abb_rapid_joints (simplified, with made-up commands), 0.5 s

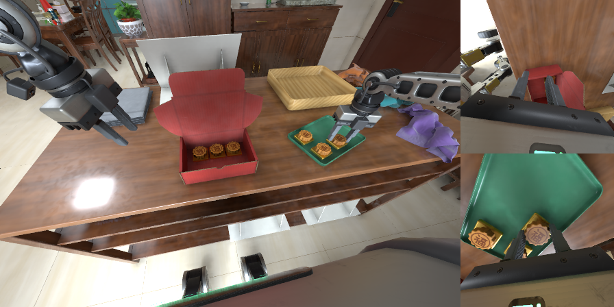R joints 97 72 -114 78 -84 73 -155, 436 -496 37, 0 0 -100, -35 -94 0, 48. L joints 91 51 -76 112 -84 92 -50, 421 168 197, 8 -17 -98, 92 -36 14, 34. Torso joints 392. Base. Head -12 50. Camera 115 -16 440, 63 -13 -77, -20 -98 0
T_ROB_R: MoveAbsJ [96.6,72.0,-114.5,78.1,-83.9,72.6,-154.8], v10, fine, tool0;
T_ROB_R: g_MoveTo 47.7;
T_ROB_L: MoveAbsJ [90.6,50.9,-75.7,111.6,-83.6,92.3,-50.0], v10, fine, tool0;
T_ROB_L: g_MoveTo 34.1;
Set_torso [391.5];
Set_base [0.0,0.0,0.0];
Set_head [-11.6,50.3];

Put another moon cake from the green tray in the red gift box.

T_ROB_R: MoveAbsJ [100.9,73.4,-112.0,80.8,-84.9,79.0,-153.3], v80, fine, tool0;
T_ROB_R: g_MoveTo 41.8;
Set_base [0.0,-0.1,0.0];
Set_head [-11.5,50.3];
